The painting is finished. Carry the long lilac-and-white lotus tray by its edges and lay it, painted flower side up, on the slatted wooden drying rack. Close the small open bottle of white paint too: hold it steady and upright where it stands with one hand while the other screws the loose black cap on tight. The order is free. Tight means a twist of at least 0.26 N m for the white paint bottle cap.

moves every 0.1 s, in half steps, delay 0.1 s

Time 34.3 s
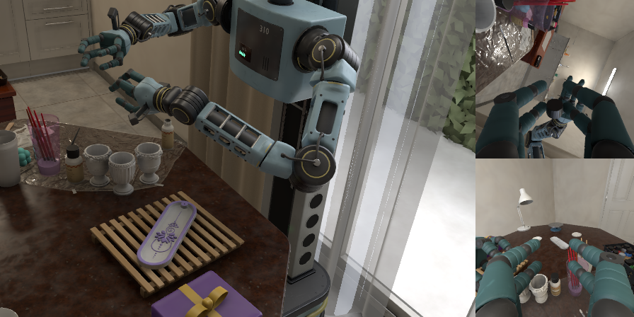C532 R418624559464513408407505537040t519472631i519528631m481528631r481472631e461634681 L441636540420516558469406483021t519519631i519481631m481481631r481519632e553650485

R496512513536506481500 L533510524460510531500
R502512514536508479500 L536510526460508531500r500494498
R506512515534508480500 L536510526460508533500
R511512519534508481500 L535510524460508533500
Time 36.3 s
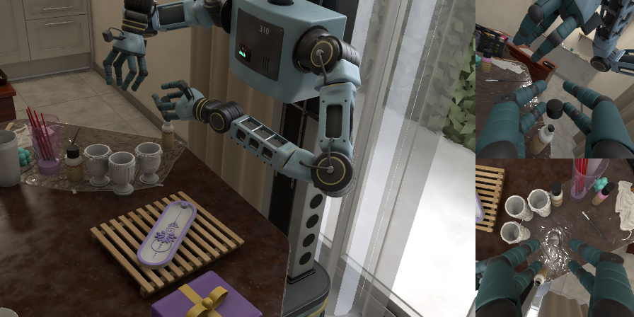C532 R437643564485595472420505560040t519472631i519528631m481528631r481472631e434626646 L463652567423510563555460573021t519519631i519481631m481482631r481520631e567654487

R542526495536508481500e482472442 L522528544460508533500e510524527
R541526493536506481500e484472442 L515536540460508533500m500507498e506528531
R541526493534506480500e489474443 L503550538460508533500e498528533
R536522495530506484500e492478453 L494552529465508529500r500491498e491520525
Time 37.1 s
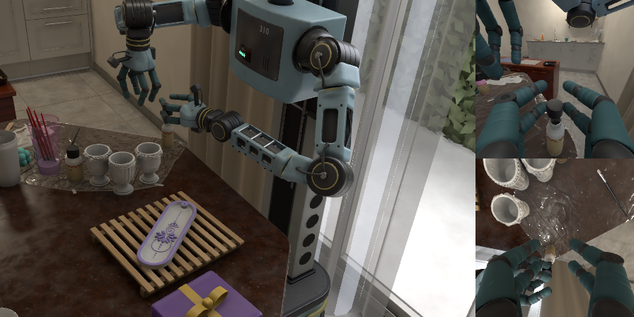C532 R446650563499600500424500565040t519472631i519528631m481528631r481472631e431620633 L465662576425510565565500576021t519519631i519481631m481481631r481519631e567660494

Lm500507498r500491497
hold
hold
L500512502r500491497
L499524506e499508508
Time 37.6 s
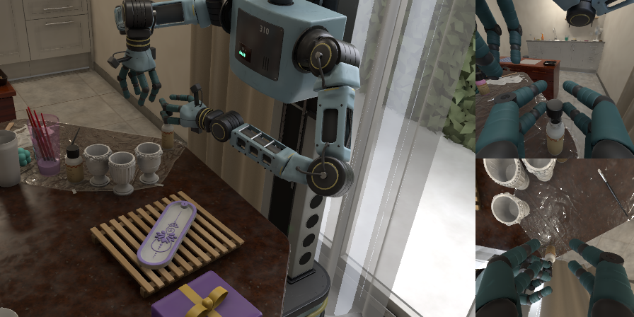C532 R446650563500600500424500565040t519472631i519528631m481528631r481472631e431620633 L465662576425510565565500576021t519519631i519481631m481481631r481519631e567660494

L499530506r500491497e499508510
L501528506
L501524504
L502520502
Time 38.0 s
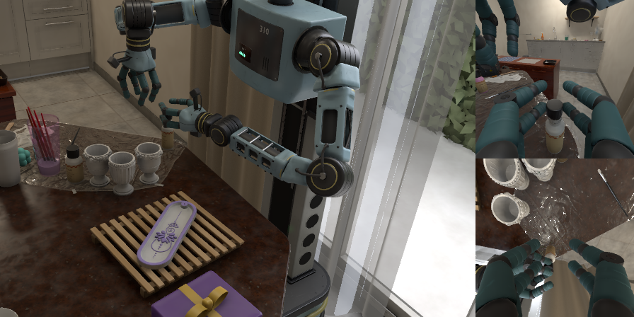C532 R446650563500600500424500565040t519472631i519528631m481528631r481472631e431620633 L464667576425510565565500576021t519519631i519481631m481481631r481519631e567661495

L502518500
L502516500
L502512500
hold
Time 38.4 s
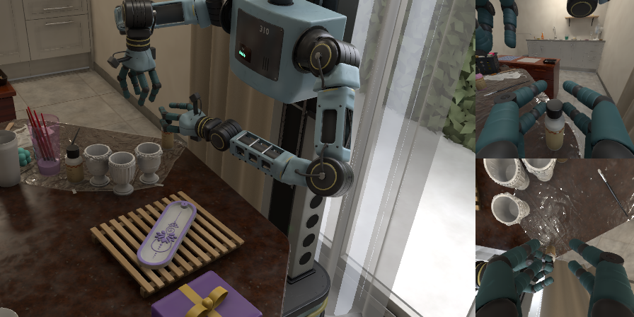C532 R446650563500600500424500565040t519472631i519528631m481528631r481472631e431620633 L464670576425510565565500576021t519519631i519481631m481481631r481519631e567661495

Lr500491498
hold
Lm500508497
hold
R502500500500496500500t500505500i500495500m500495500r500504500 Lt500505500i500495500m500504498r500496498
R502500500500460500500e495470507 Lt500512501i500487500m500495499r500506499
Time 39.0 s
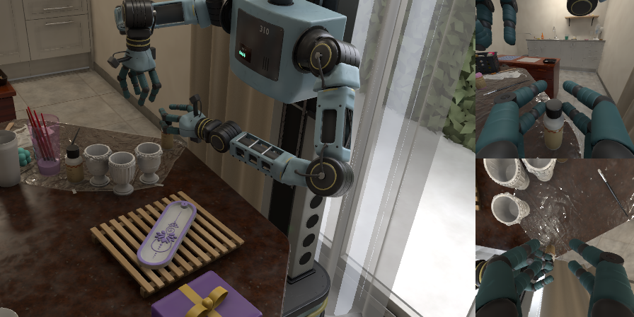C532 R446650563500600500424500565039t519473631i519527631m481528631r481473631e431620633 L464670576425510565565500576022t519520631i519481631m481480631r481518631e567661495

R502500500500418500500t500505500i500495500m500495500r500504500e490436517 Li500488500m500493499r500509499
R502498502500382500500t500504500i500495500m500495500r500504500 Lt500508500m500492499r500510499
R502498502500366500500t500501500i500498500m500498500r500501500 Lm500492500r500509500
R502498502500360498500t500507498i500490497m500490497r500509498e499480504 L502508502
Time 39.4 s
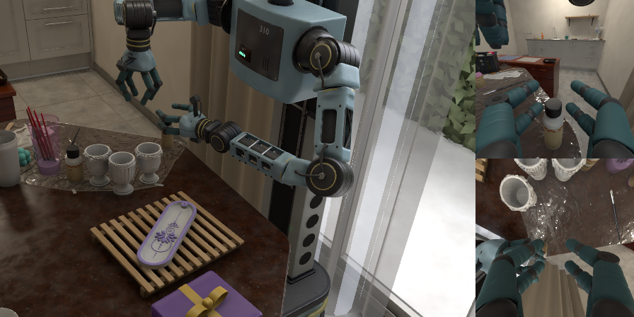C532 R447650563499600500402500518027t519478631i519522631m481522631r481477631e430612635 L464671576425510565565500576045t519531631i519470631m481472630r481527630e567661495

R500498502500358500500t500502499i500497499m500497499r500502500 L502520500r500504501
R500498502500356500500t500506498i500491497m500491497r500508498 L502534500m500498501
R502498502500356500500t500498501i500503501m500503501r500498501 L502546498
R502498500500356500500r500498501 L504552498
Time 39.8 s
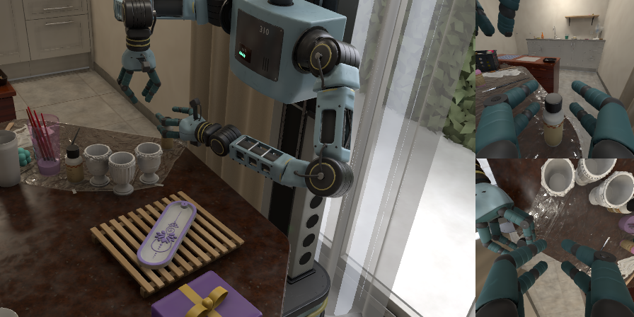C532 R446650563500600500418500443016t519483630i519515629m481516629r481483630e430611636 L464675576425510565565500576046t519531631i519469631m481469631r481531631e567661495

R502500500500356500500m500505502 L504556498
R502500500500356500500 L504556498
R504500503500360500500 L504556498
R518506514500390500500 L502542498
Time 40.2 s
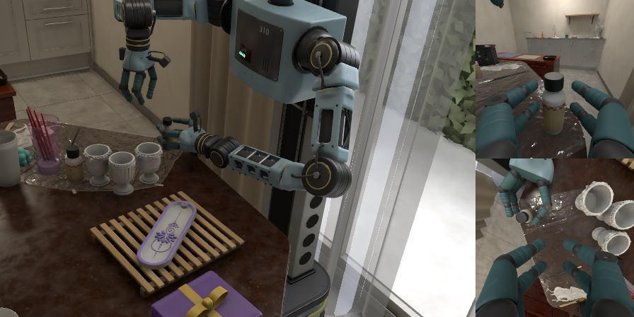C532 R447650563500600499482500402024t519480631i519520631m481520631r481480631e430611636 L465684576425510565565500576046t519531631i519469631m481469631r481531631e564661494

R536514530500430500500 L502524500
R560526547500460502500
R578534560502474502500
R583546562502478500500
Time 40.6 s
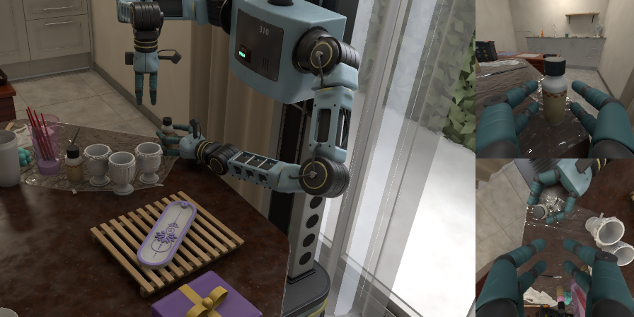C532 R454653569499600499515500401024t519480631i519520631m481521631r481480631e431613640 L465687576425510565565500576046t519531631i519469631m481469631r481531631e564660494

R576556557502482498500
R554564539500488498500
R529568522
R513554510
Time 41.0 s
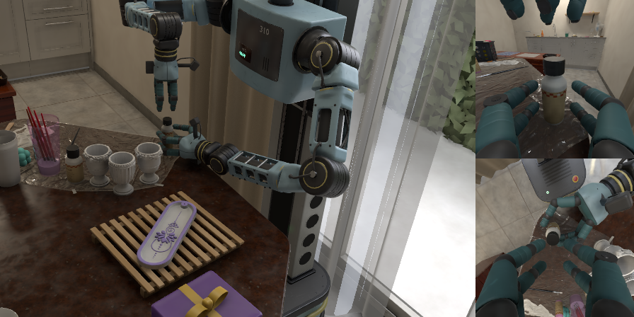C532 R463663576500600500523500403024t519480631i519520631m481521631r481479631e432617645 L465687576425510565565500576046t519531631i519469631m481469631r481531631e564660494

hold
hold
hold
hold
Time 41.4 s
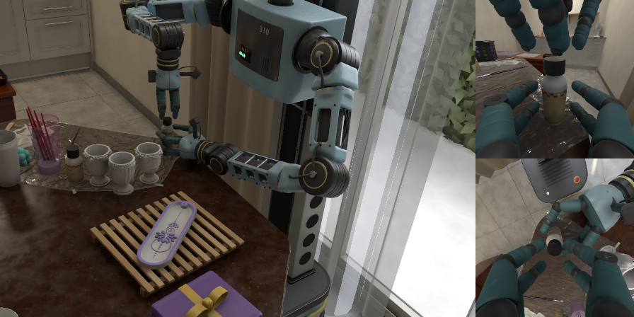C532 R464667576500600500523500403024t519480631i519520631m481521631r481479631e432619646 L465687576425510565565500576046t519531631i519469631m481469631r481531631e564660494

hold
R502506500 Lt500489500i500510500m500511500r500489500
R502514500 L500500500t500494499i500510498m500510498r500490498
R502520500 Lt500496500i500504500m500504500r500496500
R502522500 Lt500498500i500503500m500503500r500497500
R502522502 Lt500490497i500514496m500514496r500486496
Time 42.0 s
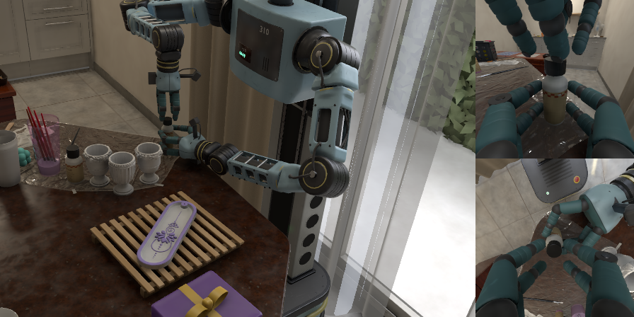C532 R464669576500600500523500403024t519480631i519520631m481521631r481479631e433620646 L465687576425510565565500576032t519525631i519476631m481476631r481524630e563660494

R502522502 Lt500480493i500528489m500528489r500472489
R502518502 Lt500477490i500534483m500534483r500466483
R502514500 L502498500t500481493i500530486m500530486r500471487
Lt500484494i500527488m500527488r500474488
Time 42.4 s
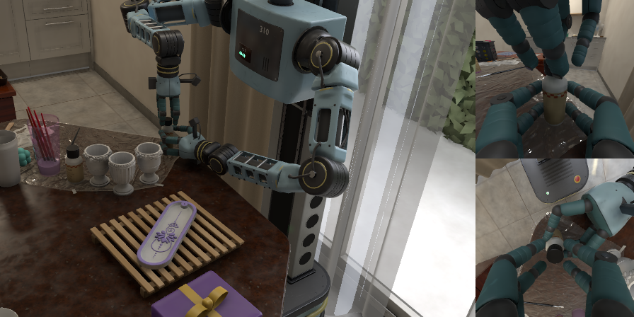C532 R464673576500600500523500403024t519480631i519520631m481521631r481479631e433621646 L465687576425510565565500576025t519521629i519479630m481479630r481521630e563660494

R502504500 Lt500485495i500525489m500525489r500476490
Lt500486495i500524490m500524490r500477490
Lt500486496i500523491m500523491r500478491
Lt500487496
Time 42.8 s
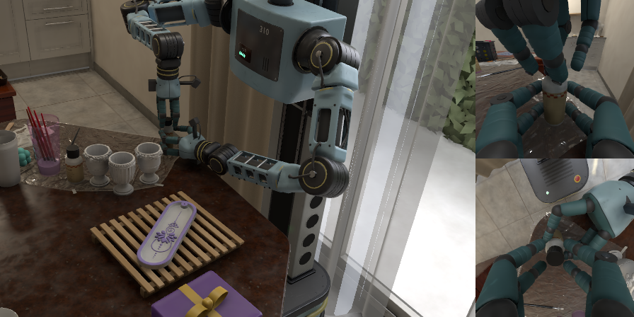C532 R464674576500600500523500403024t519480631i519520631m481521631r481479631e433622646 L465687576425510565565500576026t519521630i519479630m481479630r481521630e563660494

Lr500479492
Rt500505500i500496500m500495500r500504500 Lt500487496i500522491m500522491
R502500500
R504500499i500496500m500495500r500505500
Rt500505500i500496500m500495500r500504500 Lt500488496i500521492m500521492r500480492
Rt500505500i500496500m500495500r500504500
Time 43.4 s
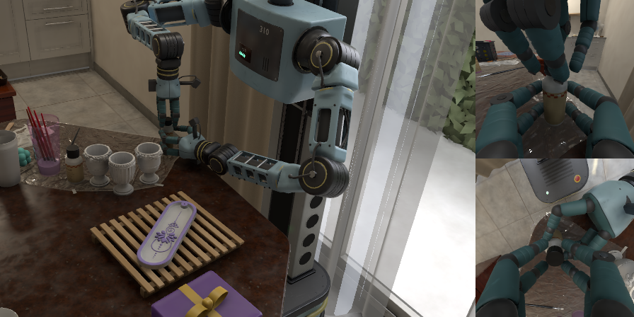C532 R464674576500600500523500403016t519485631i519516631m481516631r481483631e433622646 L465687576425510565565500576026t519521630i519479630m481479630r481521630e563660494

Ri500496500m500495500r500504500
Rt500505500i500496500m500495500r500504500
Rt500505500i500496500m500495500r500504500
Rt500505500i500496500m500495500r500504500
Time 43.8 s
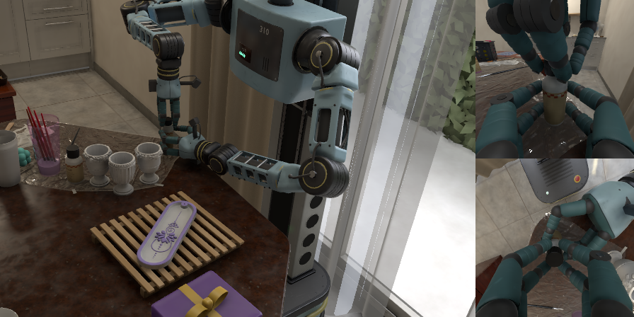C532 R464674576500600500523500403006t519490631i519512631m481511631r481488631e433622646 L465687576425510565565500576026t519521630i519479630m481479630r481521630e563660494

Rt500505500i500496500m500495500r500499500
R502498500500508500500i500496500m500495500r500499500
R502498500500546500500i500496500
R502500500500590500500i500498500e500500500
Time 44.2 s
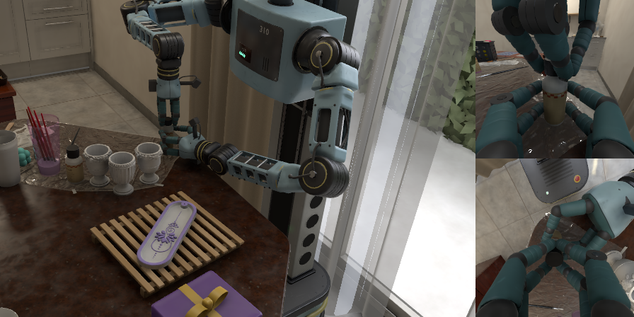C532 R464674576500600500521500402000t519494632i519509631m481508632r481488631e433622646 L465687576425510565565500576026t519521630i519479630m481479630r481521630e563660494

R502500502500624500500t500510495i500487494m500484492r500514494
R502500502500640500500t500519489i500474484m500472482r500527485
R502500502500646500500t500525484i500466475m500464473r500535477
R502498500500648500500m500467474r500531478
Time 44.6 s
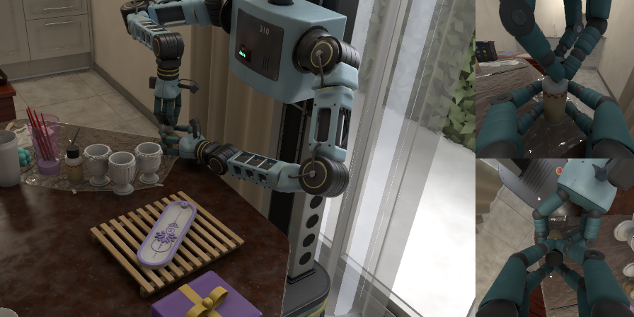C532 R464674576500600500458500409000t519496631i519507631m481504631r481494629e433623646 L465687576425510565565500576026t519521630i519479630m481479630r481521630e563660494

R502498500500650500500r500530479
R502498500500650500500
R502498500500650500500
R504498501500650500500
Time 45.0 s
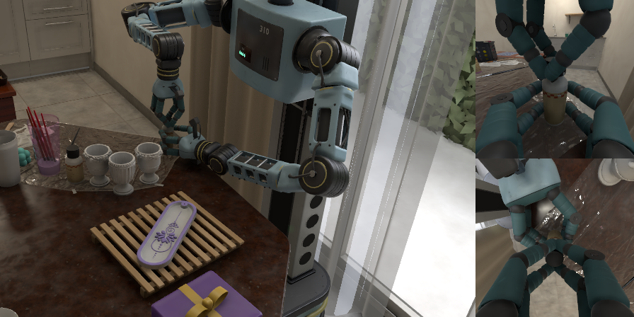C532 R464674576500600500405500469000t519497630i519506630m481504631r481494629e434625646 L465687575425510565565500576026t519521630i519479630m481479630r481521630e563660494

R502498502500650500500
R502498502500650500500
R502498500500650500500
R504498499500650500500
